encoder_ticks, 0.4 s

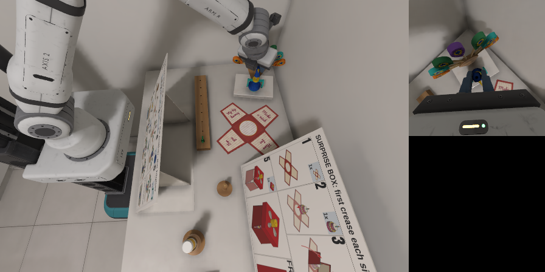R joints -16 36 95 31 30 -61, 670 236 138, 28 35 -90, 79 -61 1, 20. Torso joints 485. Camera 504 -273 636, -6 44 -90, 100 -1 -7
1865,2463,3127,2397,2393,1357,20,485

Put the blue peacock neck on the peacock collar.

1866,2473,3131,2410,2382,1341,18,485
